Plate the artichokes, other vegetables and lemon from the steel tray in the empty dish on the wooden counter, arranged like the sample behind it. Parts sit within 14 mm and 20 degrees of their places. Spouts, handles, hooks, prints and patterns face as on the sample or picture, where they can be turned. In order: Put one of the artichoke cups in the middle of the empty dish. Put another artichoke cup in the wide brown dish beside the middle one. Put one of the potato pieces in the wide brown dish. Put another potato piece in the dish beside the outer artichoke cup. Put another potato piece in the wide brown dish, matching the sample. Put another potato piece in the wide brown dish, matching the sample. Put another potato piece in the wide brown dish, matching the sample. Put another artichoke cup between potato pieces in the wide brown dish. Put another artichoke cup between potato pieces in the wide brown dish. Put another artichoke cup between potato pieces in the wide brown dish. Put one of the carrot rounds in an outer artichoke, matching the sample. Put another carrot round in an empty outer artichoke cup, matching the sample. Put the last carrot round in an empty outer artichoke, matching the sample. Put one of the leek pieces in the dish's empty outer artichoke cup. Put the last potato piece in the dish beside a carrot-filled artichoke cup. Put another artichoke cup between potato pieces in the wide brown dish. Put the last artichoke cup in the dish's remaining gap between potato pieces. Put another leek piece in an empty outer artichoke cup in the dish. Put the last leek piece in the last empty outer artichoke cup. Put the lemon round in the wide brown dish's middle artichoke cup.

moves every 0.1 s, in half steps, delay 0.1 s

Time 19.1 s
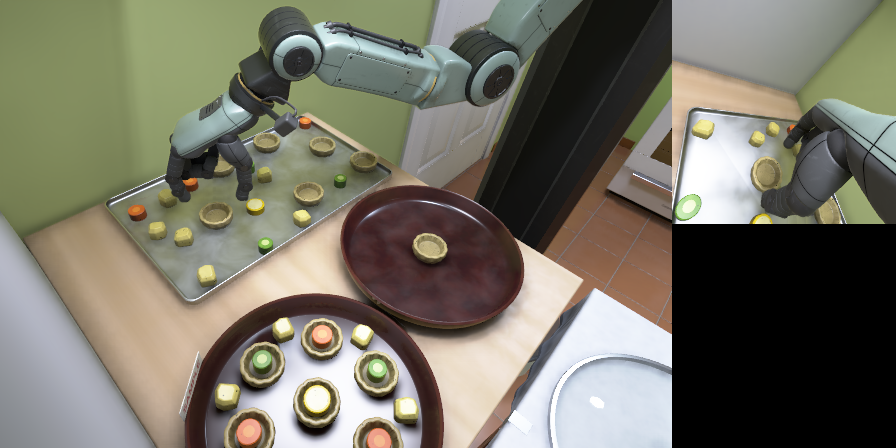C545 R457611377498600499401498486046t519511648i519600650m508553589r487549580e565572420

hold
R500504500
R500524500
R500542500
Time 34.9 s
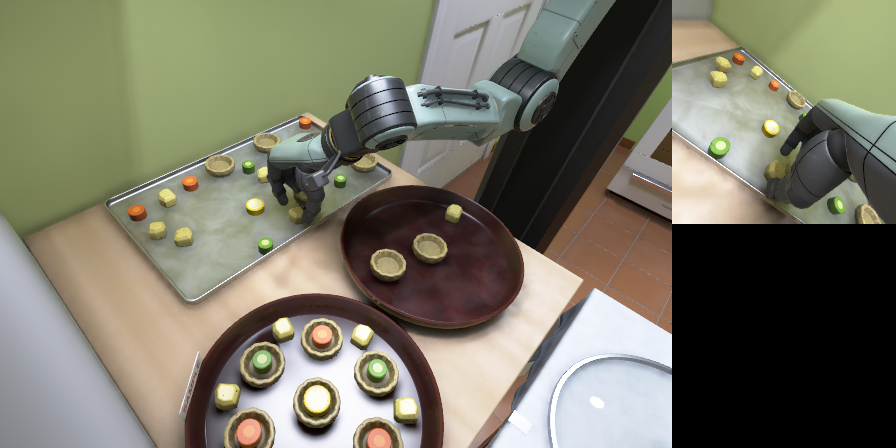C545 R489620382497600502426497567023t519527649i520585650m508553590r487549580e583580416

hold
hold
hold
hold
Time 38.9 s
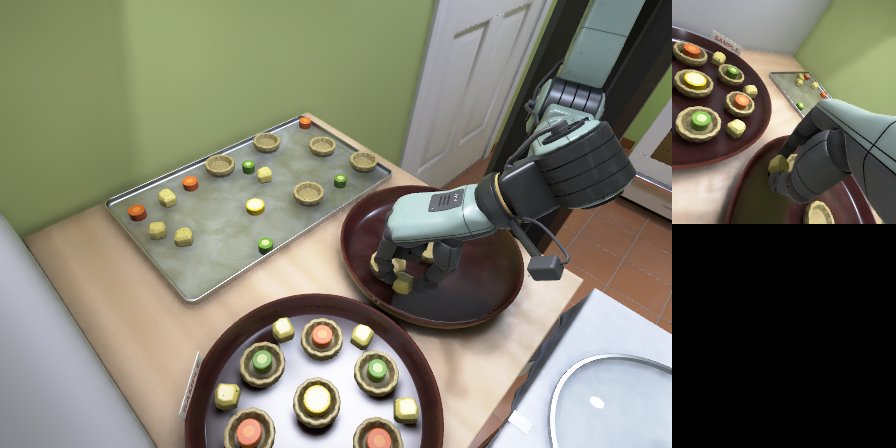C545 R531615341497600501406497534010t519535649i521576650m508553580r486550572e601583407

R500528500t501504499i501496499
R500516500t500501500i500499500
R500508500t500499500i500501500
hold
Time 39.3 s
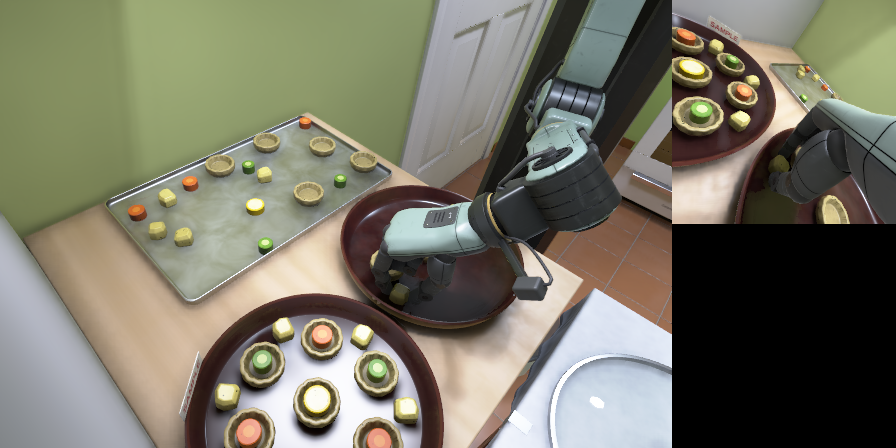C545 R531620341497600501407497537010t519535649i521576651m508553580r486550572e601583407

Rt500499500i500501500
Rt500499500i500501500
Rt500497500i499503500
Rt500494500i499507500m500500503r500499502
Ri499506500r500499505
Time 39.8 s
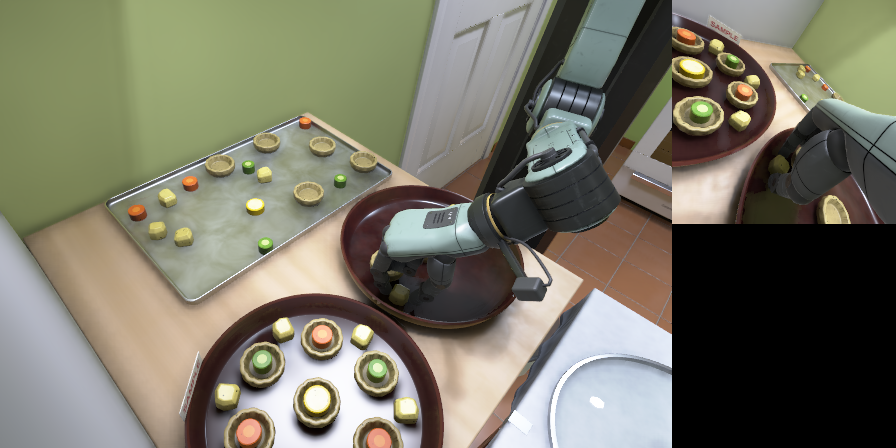C545 R531620340497600501407497537013t519533649i521578650m508553580r486550572e601583407

Rt500498500r500499506
R500496500m500500503r500500505
R500480500i500500499r500500503
R496462505m500500503
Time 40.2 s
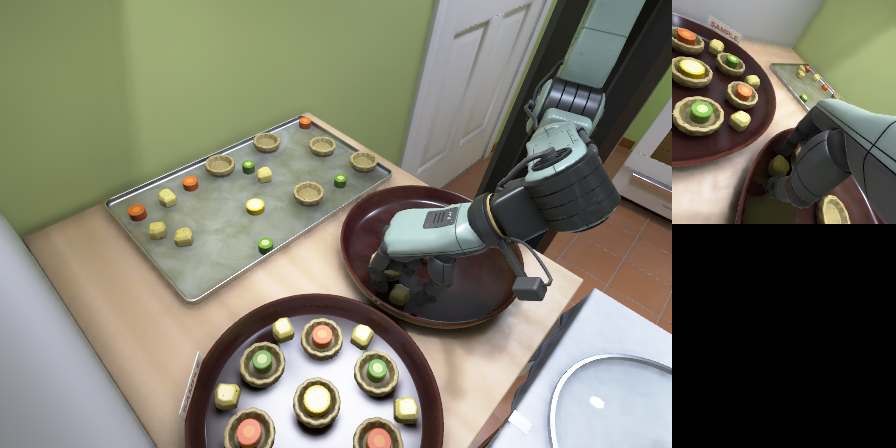C545 R531620341497600501407497537021t519529649i520584651m508552584r486548578e601583407

R482450519501510498500m499500503r500500501
R465448539501518498500t501498500i500502500
R449462559500524500500t500497500m500500503
R438476571500526500500
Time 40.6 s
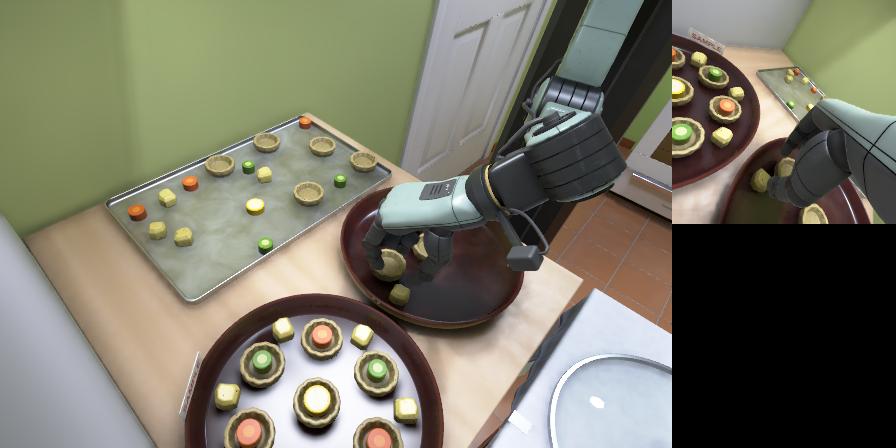C545 R527610345497600501410497543021t519529649i520585650m508552587r486548579e598582406

R433488577500528500500i499501500
R432494578502528501500t500499500
R432500578503526500500
R433500577502526501500
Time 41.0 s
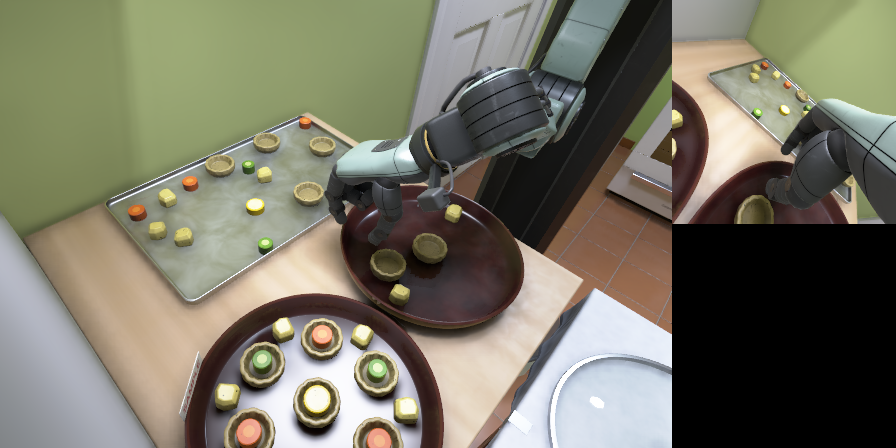C545 R513607362498600501421497561024t519526649i519586650m508552589r486549579e591581408

R432500578502528501500
R431500578502528501500
R433500577500526500500
R433500577500526500500
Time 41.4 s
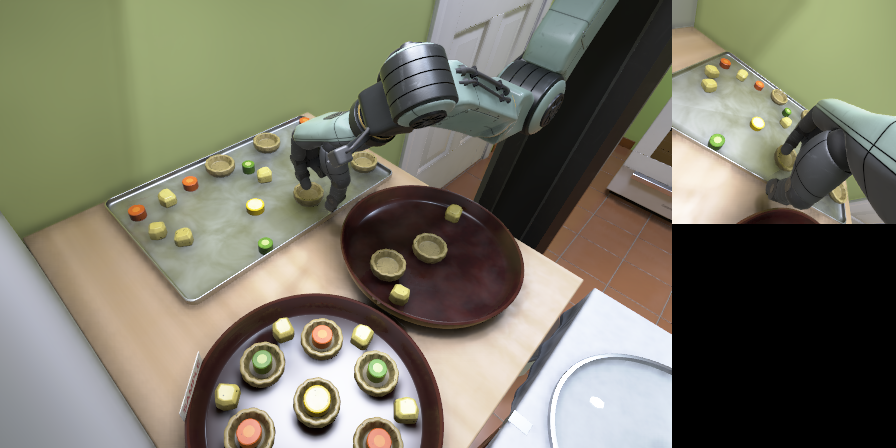C545 R498607379498600502435497576025t519526649i519586650m508552589r486549579e583579411

R431502578502528501500
R433504577502528501500
R440508567502526501500
R450510558502526501500
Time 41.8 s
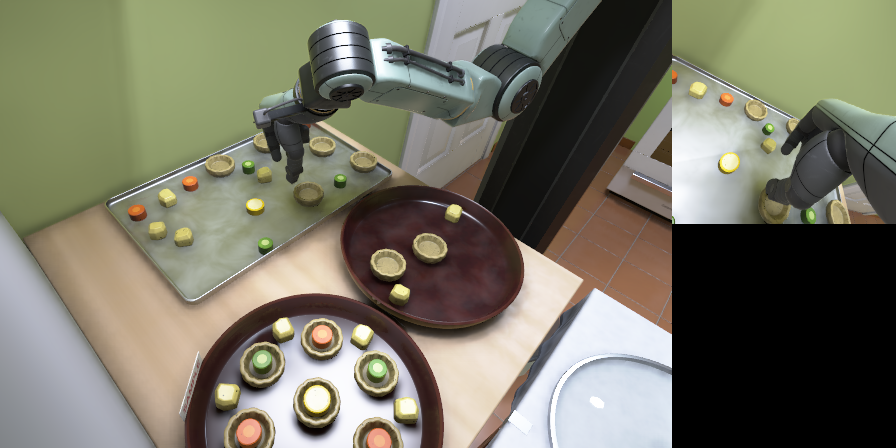C545 R482607397499600502453498588025t519526649i519586650m508552589r486549579e571574414

R465514541502522501500
R478516526502516501500
R491510511500508503500
R499502502
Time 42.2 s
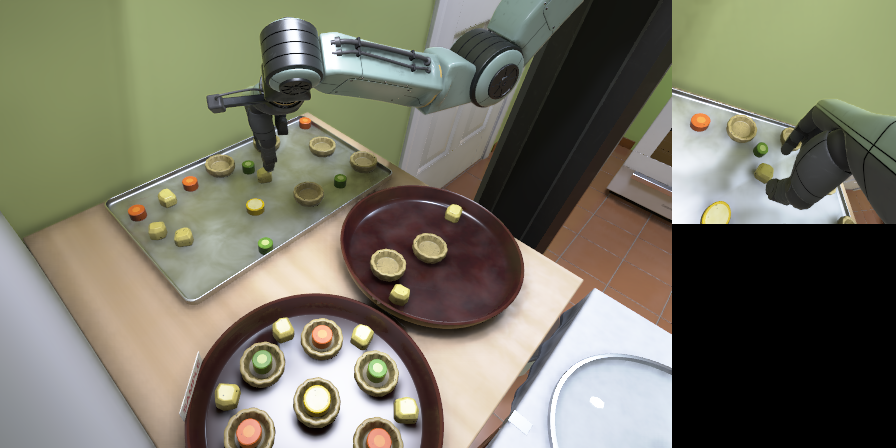C545 R474611407500600503469497595025t519526649i519587650m508552589r486549579e563569416

R501500498500500500500
hold
hold
R500522500
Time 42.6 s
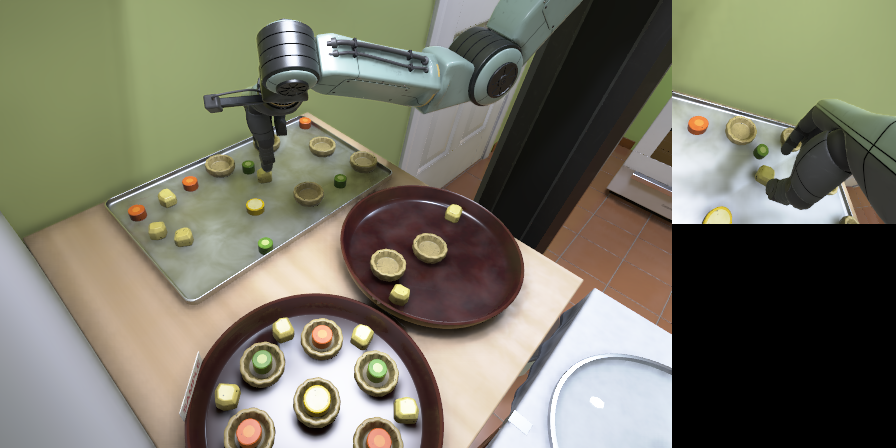C545 R474611407499600503469497595025t519526649i519587650m508552589r486549579e563569416

R500542500
R500544500
R500534500t500502500i500499500
R500524500t500505500i500496500
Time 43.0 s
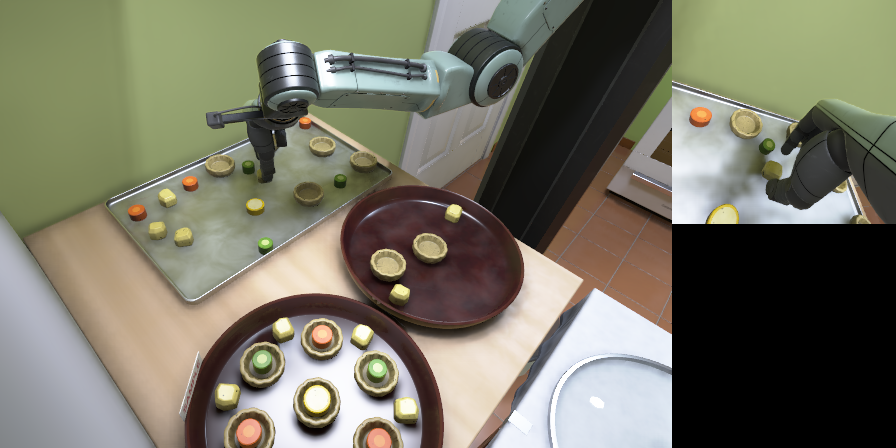C545 R474618407499600503469497595025t519526649i519587650m508552589r486549579e564570416

R500512500t500505500
R500504500t500505500i500496500
Rt500504500i500496500
Rt500504500i500496500
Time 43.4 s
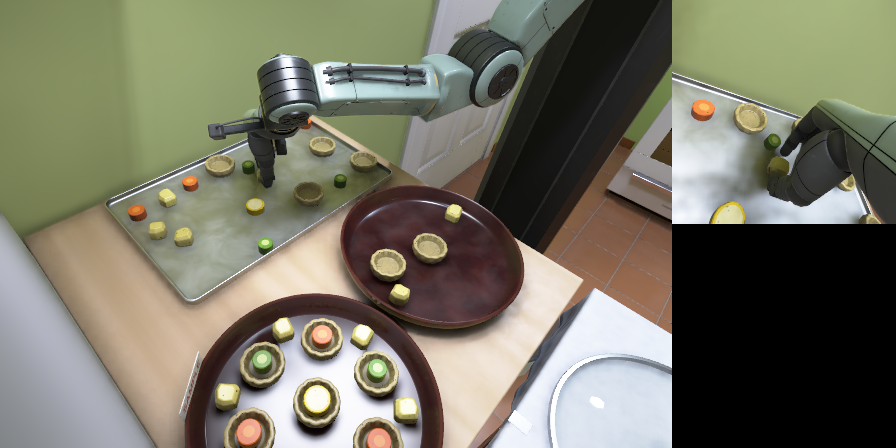C545 R473621407499600503469497595018t519531649i520583650m508552589r486549579e564570416

Rt500504500i501496500
Rt500504500i501496500
Rt500504500i501496500
R500496500t500500499i499500500
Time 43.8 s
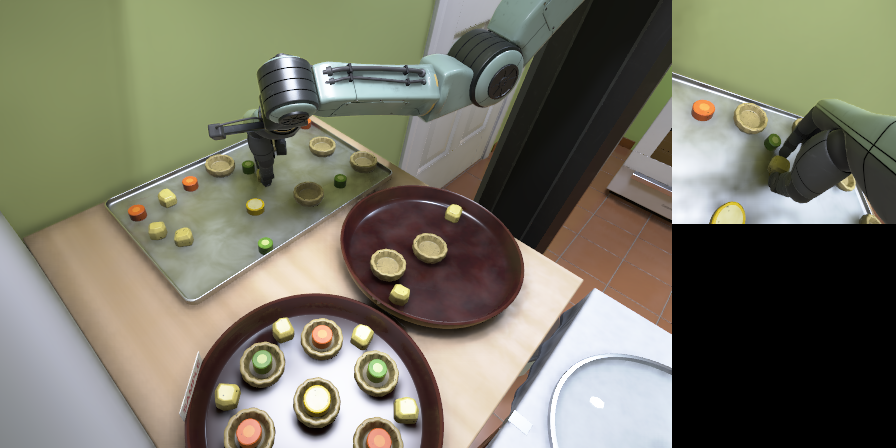C545 R473621407499600503469497595011t520535649i521579650m508552589r486549579e564570416

R501480498t500503499i500497499m500500499r500500499
R503462500500498500500t500504499i500495499m500500496r500500496
R507458498500488500500t500505499
R516460495500476500500m500500496r500500496
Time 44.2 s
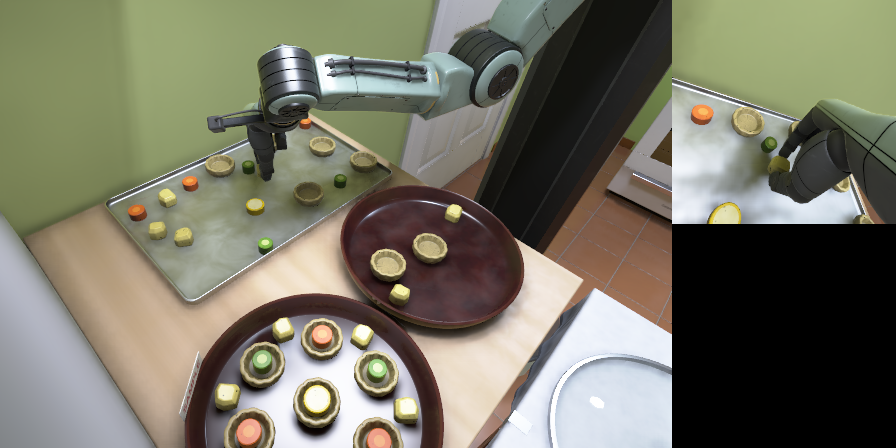C545 R474617407499600503468497595010t520536648i521578650m508552588r486549578e564570416

R529466492500468500500t500505499m500500496r500500497
R537470488500464500500m500500496r500501497
R544476486500464500500m500500497
R547482486500464500500
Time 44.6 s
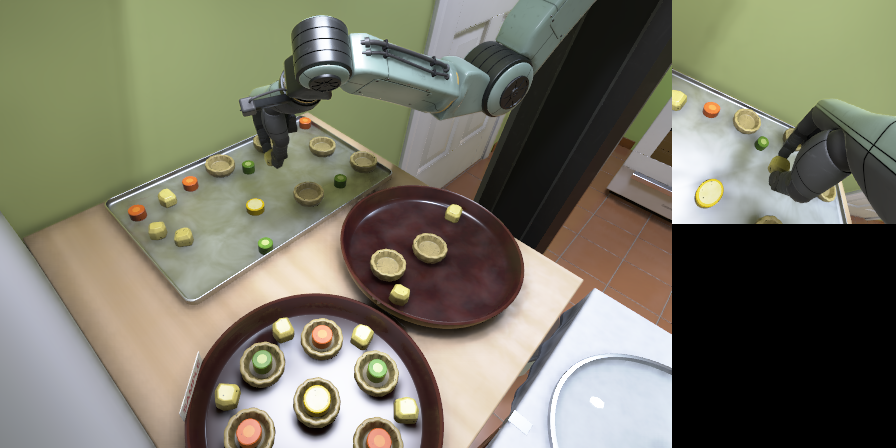C545 R480608404498600502445497583009t520537648i521577650m508552582r486549573e576578420

R548490484500464500500
R548494484500464500500i501495499m500501499r500501499
R551496484500464500500
R551496484500464500500
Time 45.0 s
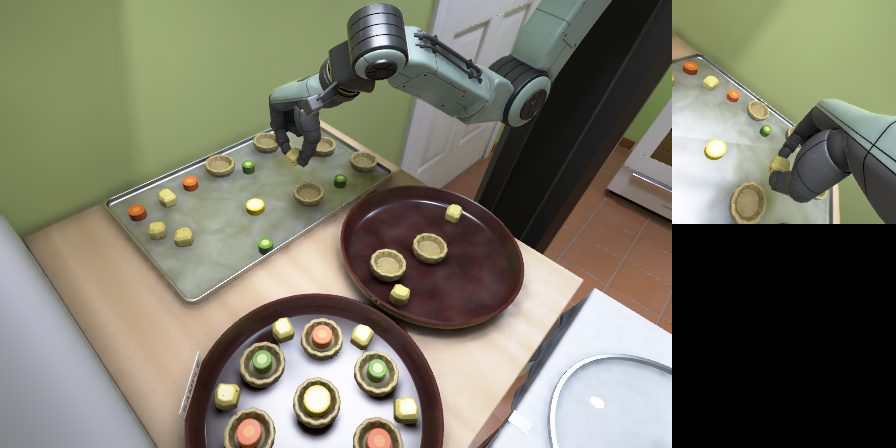C545 R490606401497600502426497567009t520537648i521577650m508553581r486550572e585583423

R549498485500464500500
R549500482500464500500
R549500482498466499500
R549500485498466499500
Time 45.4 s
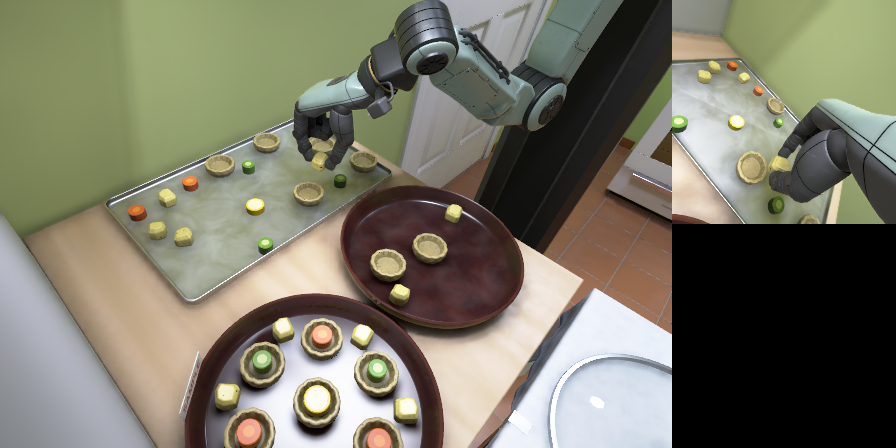C545 R501605397496600502410496544010t520536648i521577650m509553580r486551571e597588429

R549502485500464500500
R549502482500464500500
R549500482498464499500
R549502485498464499500
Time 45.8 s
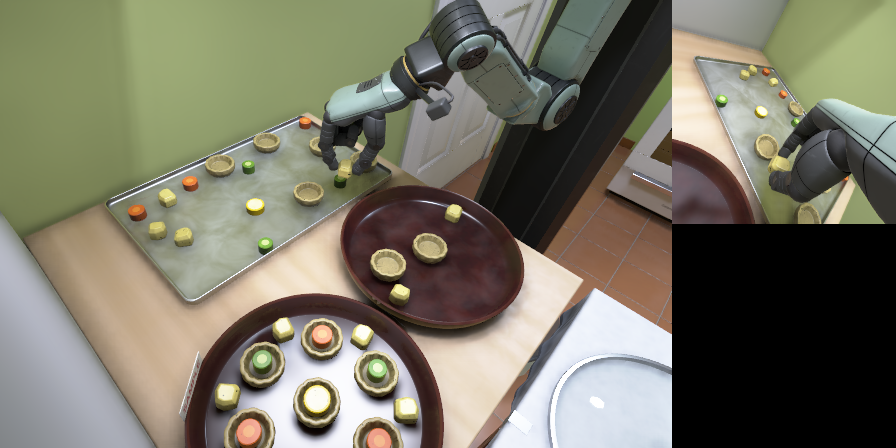C545 R512606394496600501402496518010t520536648i521577650m509553580r486551571e607591436

R549504485500464500500
R549506485501464498500
R548510484500464497500
R547514486498464499500
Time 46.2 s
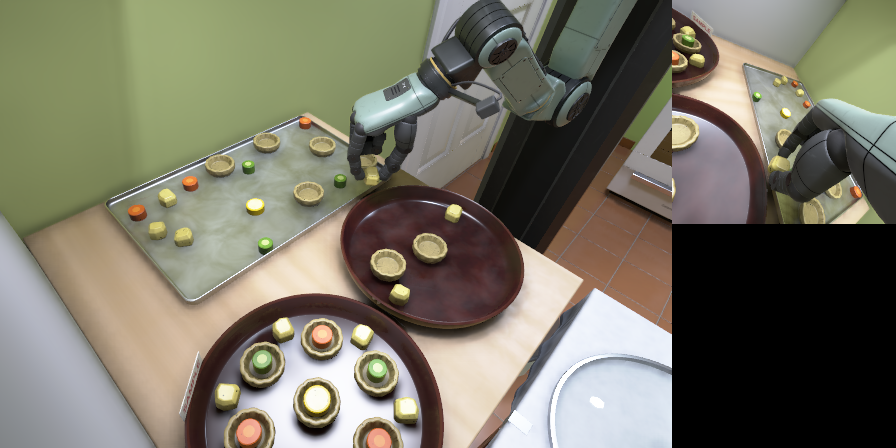C545 R523606390496600500401496489010t520536648i521577650m509553580r486551571e616592442

R541516486498464499500
R531518489498466499500
R518518493498472499500
R510518497498478499500
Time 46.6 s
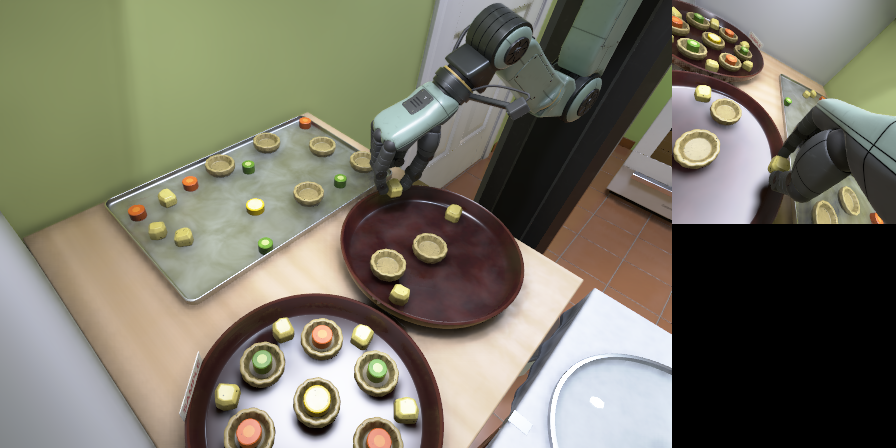C545 R532610387497600499407497463010t520536648i521577650m509553580r486551571e624592447

R503510500500488500500
R500502500500496500500
hold
hold
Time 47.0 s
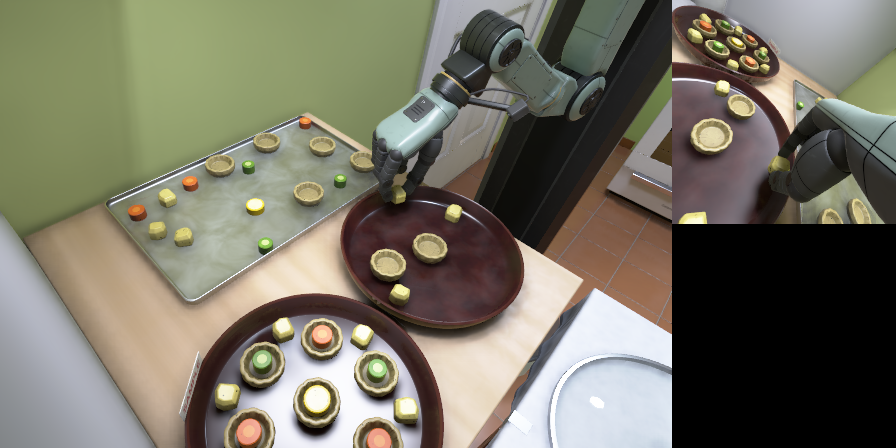C545 R534612387497600498412497453010t520536648i521577650m509553580r486551571e625592448

R502520501
R502538501
R502538501
R502528501t500503499i500497499
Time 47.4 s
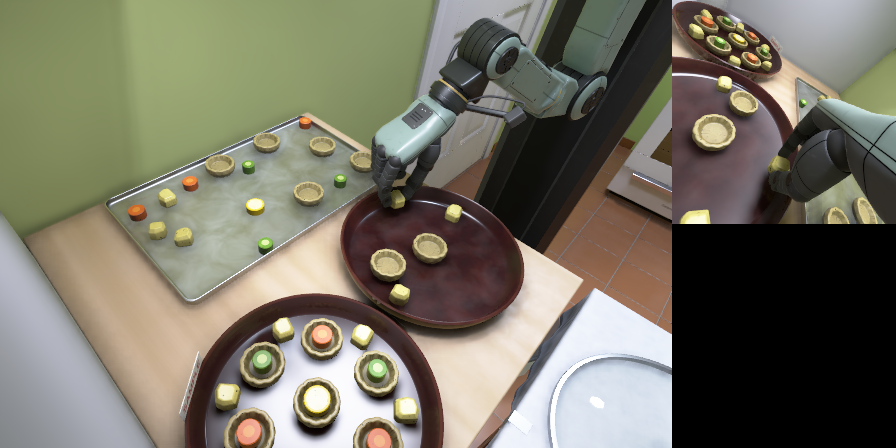C545 R534616387497600498412497453010t520536648i521577650m509553580r486551571e627592449

R502516501t500501500i500499500
R500508500t500499500i500501500
hold
Rt500499500i500501500
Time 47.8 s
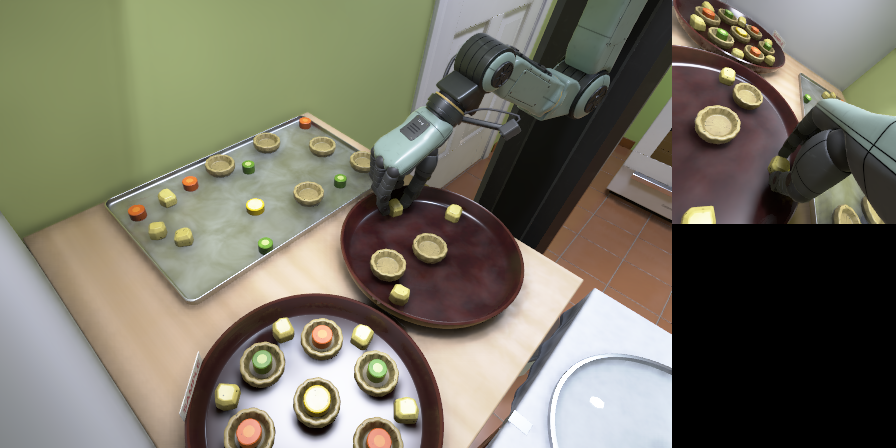C545 R534620387497600498412497453011t519536649i521578650m509553580r486551571e629592450

Rt500499500i500501500
Rt500497500i499503500
Rt500494500i499505500m500500502r500499502
Rm500498504r500498505
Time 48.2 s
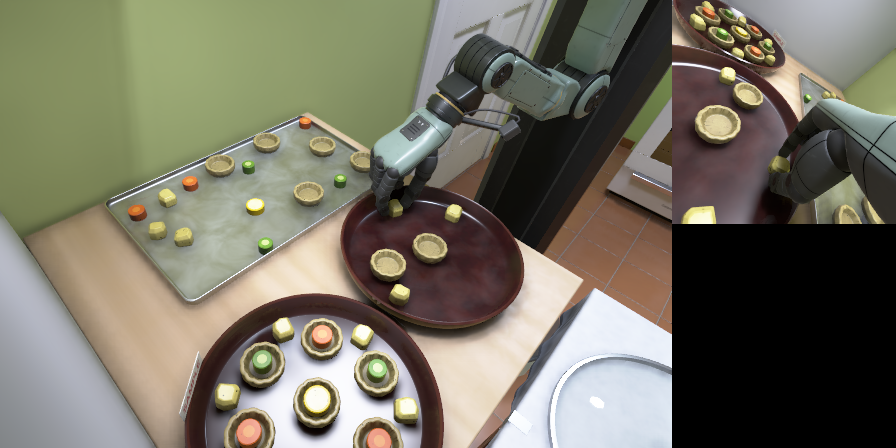C545 R534620387497600498412497453013t519534649i521579650m509553580r486551571e629592450

Rm499499506r500499506
R500496500m499500506r500499505
R500480500m500500503r500500503
R496462499500498500500m500500503
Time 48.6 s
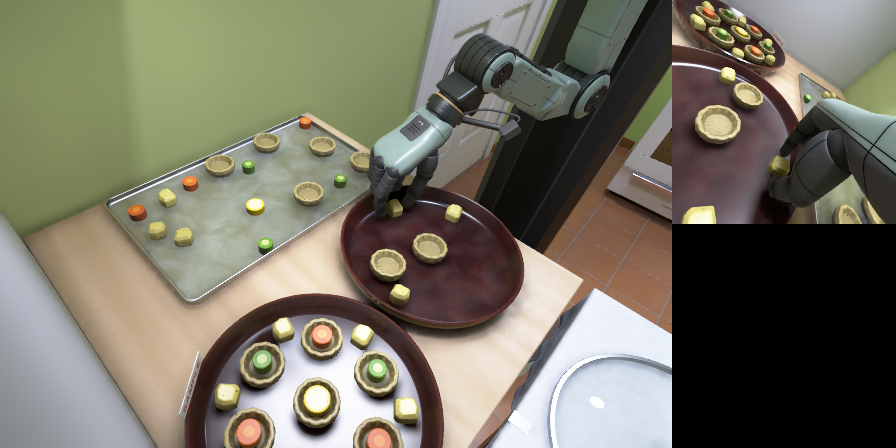C545 R534620387497600498412497453020t519529649i520584650m508552586r486549577e628592450

R472450494500488503500m500500502r500500501
R447448487502478504500t500499500i499501500
R422460480503472502500t500497500i499503500
R406476475503470502500
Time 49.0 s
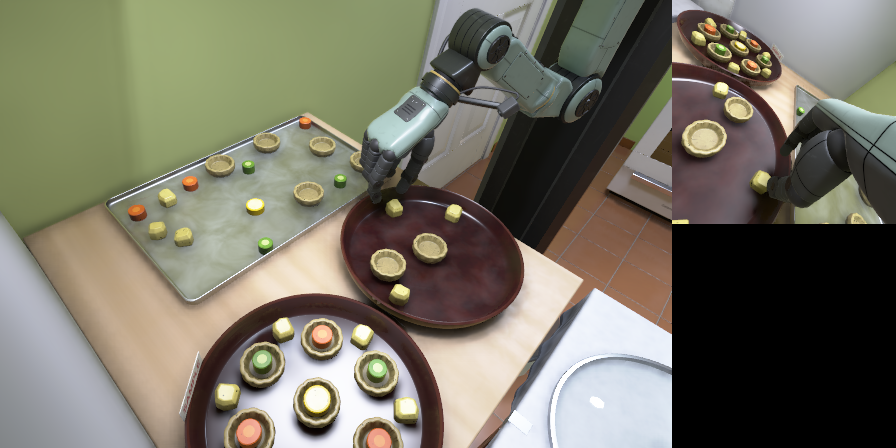C545 R526609385495600499418495443021t519528649i520585650m508552589r486549579e615592442

R398488474502470504500
R398494474502468507500
R398496474502468507500
R400498473501468506500
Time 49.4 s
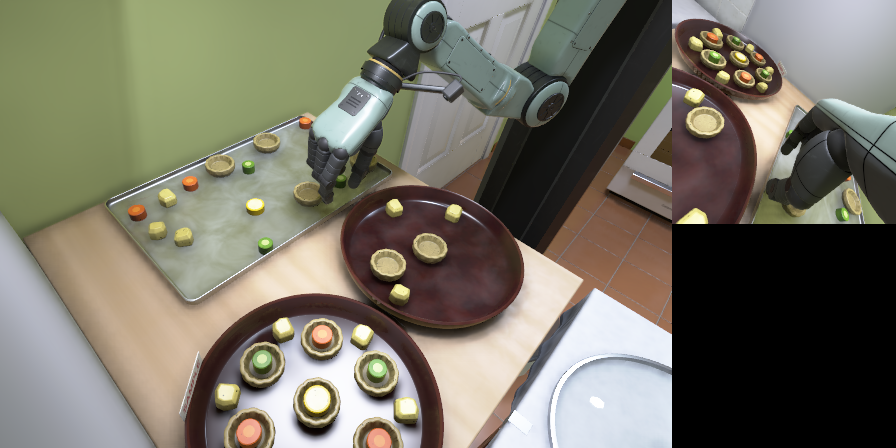C545 R506607380493600500432495427024t519526649i519587650m508552589r486549579e598589435

R397500473501470506500
R398500474502470507500
R406500475502470507500
R412500477501474506500
